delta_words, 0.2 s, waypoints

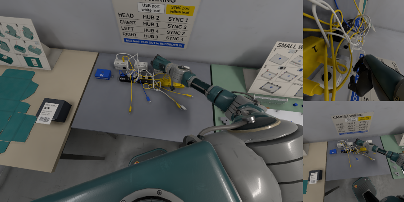R 48 650 572, 6 46 88, -99 -6 9, 6, tips 17 32 107, 18 61 107, 7 43 70, -10 40 64, -22 39 56. Base. Head -18 65. Camera 741, 0 91 41, 100 0 0

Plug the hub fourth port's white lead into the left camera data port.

R left 1 up 5 tipaway 0 open 22t498485503i497521502m499500503r500500502l500500501 B500500500
